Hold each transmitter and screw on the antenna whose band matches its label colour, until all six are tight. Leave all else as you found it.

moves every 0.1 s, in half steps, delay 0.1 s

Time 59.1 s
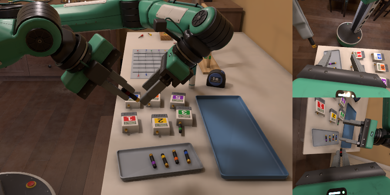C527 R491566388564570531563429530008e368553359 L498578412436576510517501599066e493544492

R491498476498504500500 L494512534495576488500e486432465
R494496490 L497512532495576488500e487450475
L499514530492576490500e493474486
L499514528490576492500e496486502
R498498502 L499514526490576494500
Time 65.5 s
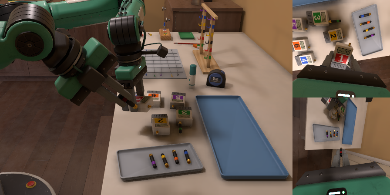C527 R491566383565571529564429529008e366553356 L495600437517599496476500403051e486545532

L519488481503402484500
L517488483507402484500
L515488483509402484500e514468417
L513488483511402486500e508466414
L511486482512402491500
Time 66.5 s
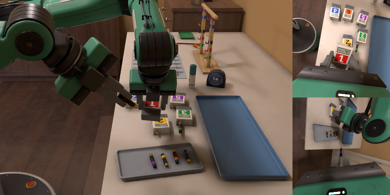C527 R491566383565571529564429529008e366553356 L505594426496589545600501508051e491533493

R498498508 L503488472514402505500e498512460
R499496522500498500500 L505486470512402507500e501520470
R504496544500494500500 L505486468510404510500e503522482
R507498566500490500500 L506488466507402512500e504518498
R507498568500490500500 L508488462503402512500e505518520
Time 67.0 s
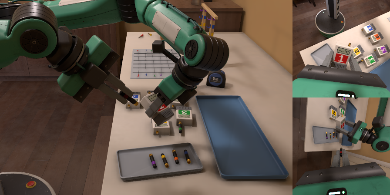C527 R491566387564571530564429530008e367553358 L507591418450581530552500585051e491536484

R504496550500492500500 L512486461501402514500e506518536
R501496528 L512486461499408514500e506514546
L510484462497420512500e503518556
R496498502 L499480470496440508500e504522552
L487476477498466504500
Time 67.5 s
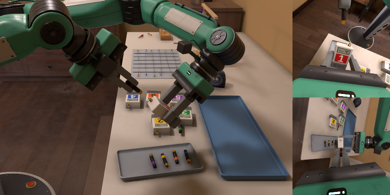C527 R493566399562571534562430534008e371552362 L510588407435573478467499594051e493540496

L485478485498486500500
L490486494
hold
L496498502500500500500
hold
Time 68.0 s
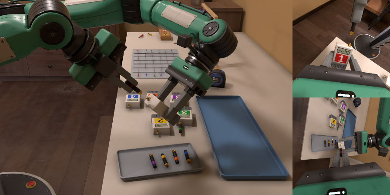C527 R493566399562571534562430534008e371552362 L509584403438571467453500588051e493541501

hold
hold
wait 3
L496496500502496502500
L494496500506492504500
L492496500506492504500
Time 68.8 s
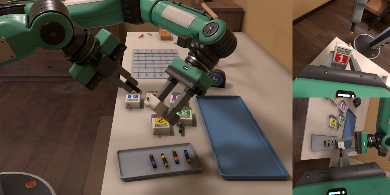C527 R493566399562571534562430534008e371552362 L508584403438571466451499587051e493541501

L492494500506494502500
L494496502504496502500
hold
R496498500
L496496500
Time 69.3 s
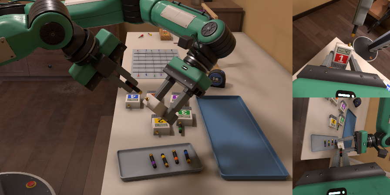C527 R493566399562571534562430534008e371552362 L507584403438570466447494585051e493541502

hold
hold
L496496502
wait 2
L492488498
L486480493
L486480493
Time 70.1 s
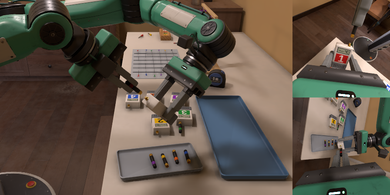C527 R493566398562571534562430534008e371552362 L507583403438570466447494585051e493541502

L490486496
L492490498
L492492500
L492492500
R496496502506506502500 L494492500
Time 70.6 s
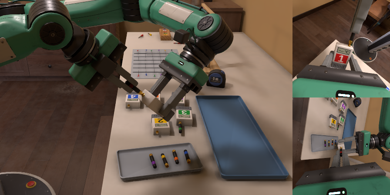C527 R493566398562571534562430534008e371552362 L505581402438570466447494585051e493540502

R498496500529534515500 L494494500
R498498500555562529500
R498500502566576535500
R498500502570580537500 L496496500
R498498502570580537500
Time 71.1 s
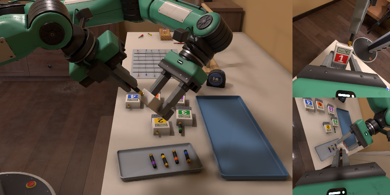C527 R493566398562571534578441481008e371552362 L504580402438571466447494585051e493540502

R498498502568578537500
R498498502568578537500
R498500502570580537500
R498500502570580537500e506508506
R498498500568578537500
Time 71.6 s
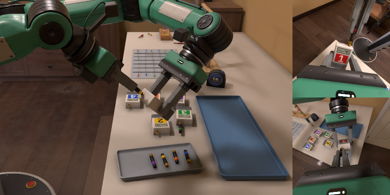C527 R493566398562571534543506410008e370552362 L505580402438571466447494585051e493540502

R498498502568578537500
R498500502570578537500
R498500502570578537500
R498498502570580537500
R498498502570580537500
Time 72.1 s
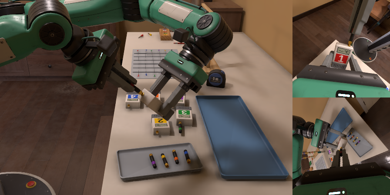C527 R493566398562571534463565433008e371552362 L505580402438571466447494585051e493539502

R498498502568578537500
R498498500568578537500
R498500502570578537500
R498500502570578537500
R498498502570578537500
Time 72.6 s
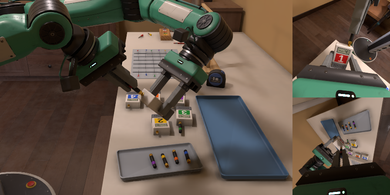C527 R493566398562571534421556526008e371552362 L505580402438571466447494585050e493539502

R498498502570580537500e504508506
R498498502564574535500
R498498502539544522500
R498498502514514507500
hold
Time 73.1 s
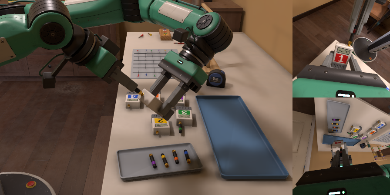C527 R493566398562571534452500588008e371552362 L504580402438571466447494585050e492540502

hold
R498498502500500498510
R498498502500500498508
hold
hold
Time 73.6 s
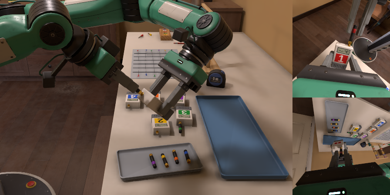C527 R493566399562571534453499588016e371553362 L504580401438570466447494585050e492540502

R496498500482480491500
R496498500453448474500
R496498502434426463500
R496498500428418461500
R496496500428418461500
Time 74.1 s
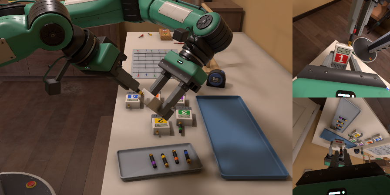C527 R493566399562571534429532563016e371553362 L504580402438570466447494585050e492540502

R496496502428418459500
R496498502426418459500
R496498500426418459500
R498498500428418461500
R498498500428418461500
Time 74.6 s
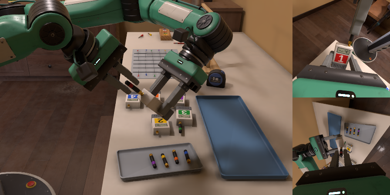C527 R493566399562571534439571464016e371552362 L504580402438570466447494585050e492540502

R496496502428418459500
R496496502428418459500
R496498500428418461500
R496498500428418461500
R496498502428418459500
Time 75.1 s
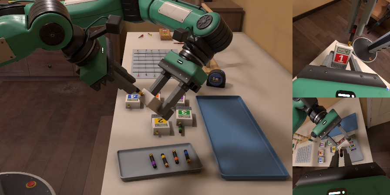C527 R493566398562571534518529406016e371552362 L504580402438570466447494585050e492540502

R496498502428418459500
R496498500426418461500
R498496500426418461500
R498496502428416461500
R496498502428416461500
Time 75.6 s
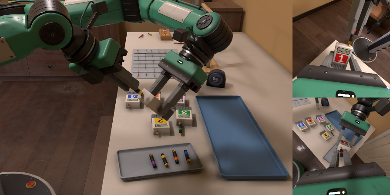C527 R493566398562571533577454455016e371552362 L504580402438570466447494585050e492540502

R496498500428418459500
R496498500428418459500
R496498500428418461500
R496498502428418461500
R496496502443436469484
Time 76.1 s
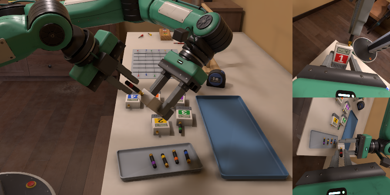C527 R493566398562571534548431555016e371552362 L504580402438570466447494585050e492540502

R496496500473470485500
hold
hold
R498498502518520509500
R498498502547552526500
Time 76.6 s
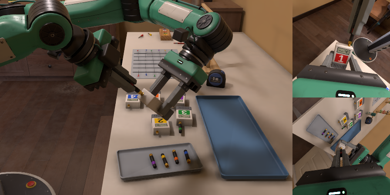C527 R493566398562571534519444581008e371552362 L504580402438570466447494585050e492540502

R498498502566574537500
R496498502572582539500e502508504
R496498502572582539500
R496498500572582539500
R498498502572582539500
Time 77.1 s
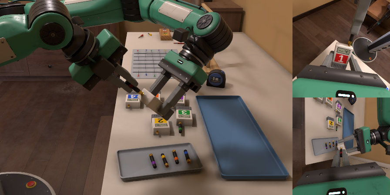C527 R493566398562571534573432509008e371552362 L504580402438571466447494585050e493539502

R498498502572582539500
R496498502572582539500
R496498502572584539500
R496498500572584539500
R498498502572582537500
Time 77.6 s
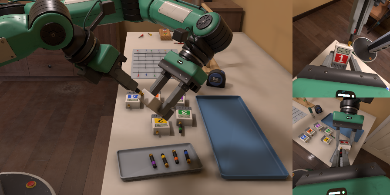C527 R493566399562571534558488420008e371552362 L504580402438571466447494585050e493539502

R498498502572582537500
R496498502572582539500e504512506
R496496500572582539500
R498498502572584539500
R498498502572584539500
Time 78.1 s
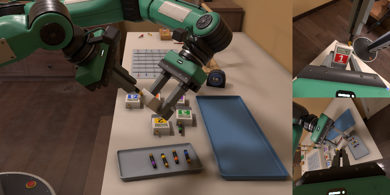C527 R493566398562571534478557421008e371553363 L504580402438571466448494585050e493539502

R498498502572582539500
R496498500572582539500
R496498502572584539500
R496498502572584539500
R498496502572582539500
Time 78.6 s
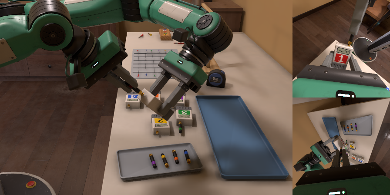C527 R493566399562571534422562512008e371553362 L504580402438571466448494585050e493539502

R498498500572582539500
R498498502572582539500
R496498502555564531510
R496498502525530513508
hold
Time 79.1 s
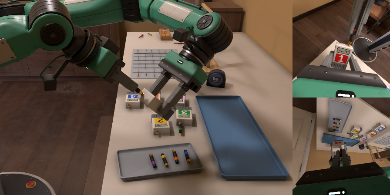C527 R493566399562571534450502587009e371553362 L504580402438570466447494585050e493539502

R496498500500500500500
R496496500484482491500
R498496500453448474500
R498498500434424463500
R496498502428418461500
